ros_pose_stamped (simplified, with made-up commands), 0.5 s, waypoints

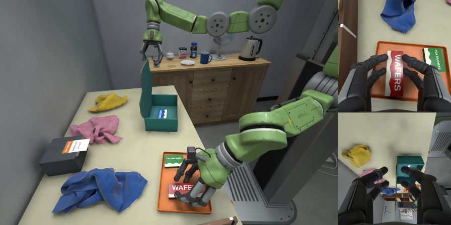R 577 -219 936, 7 42 -90, -100 2 -7, 28, tips 18 -22 147, 18 22 147, -18 22 147, -18 -21 147. L 439 333 761, 60 2 -80, 3 -100 0, 29, tips 18 23 146, 18 -22 145, -18 -26 147, -18 28 146. Base. Camera 473 572 1179, 2 -82 -57, -100 -2 0
right_pose: {position: {x: 0.5767, y: -0.2189, z: 0.9357}, orientation: {x: -0.687, y: 0.693, z: 0.127, w: 0.178}}
right_gripper: {position: 0.0280}
right_thumb: {thumb_x: 0.0184, thumb_y: -0.0220, thumb_z: 0.1467}
right_index: {index_x: 0.0184, index_y: 0.0220, index_z: 0.1468}
right_middle: {middle_x: -0.0184, middle_y: 0.0220, middle_z: 0.1468}
right_ring: {ring_x: -0.0184, ring_y: -0.0214, ring_z: 0.1469}
left_pose: {position: {x: 0.4393, y: 0.3326, z: 0.7610}, orientation: {x: -0.949, y: -0.016, z: -0.314, w: 0.006}}
left_gripper: {position: 0.0287}
left_thumb: {thumb_x: 0.0184, thumb_y: 0.0226, thumb_z: 0.1457}
left_index: {index_x: 0.0184, index_y: -0.0222, index_z: 0.1453}
left_middle: {middle_x: -0.0184, middle_y: -0.0263, middle_z: 0.1465}
left_ring: {ring_x: -0.0184, ring_y: 0.0277, ring_z: 0.1465}
base: {forward: 0.0000, left: 0.0000, turn_left: 0.000}

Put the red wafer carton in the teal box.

right_pose: {position: {x: 0.5770, y: -0.2194, z: 0.9354}, orientation: {x: -0.687, y: 0.693, z: 0.127, w: 0.177}}
right_thumb: {thumb_x: 0.0184, thumb_y: -0.0218, thumb_z: 0.1474}
right_index: {index_x: 0.0184, index_y: 0.0222, index_z: 0.1470}
right_middle: {middle_x: -0.0184, middle_y: 0.0222, middle_z: 0.1470}
right_ring: {ring_x: -0.0184, ring_y: -0.0218, ring_z: 0.1470}
left_pose: {position: {x: 0.4388, y: 0.3329, z: 0.7739}, orientation: {x: -0.949, y: -0.011, z: -0.314, w: 0.005}}
left_gripper: {position: 0.0337}
left_thumb: {thumb_x: 0.0184, thumb_y: 0.0251, thumb_z: 0.1463}
left_index: {index_x: 0.0184, index_y: -0.0262, index_z: 0.1463}
left_middle: {middle_x: -0.0184, middle_y: -0.0247, middle_z: 0.1469}
left_ring: {ring_x: -0.0184, ring_y: 0.0229, ring_z: 0.1467}
base: {forward: -0.0001, left: 0.0003, turn_left: 0.000}
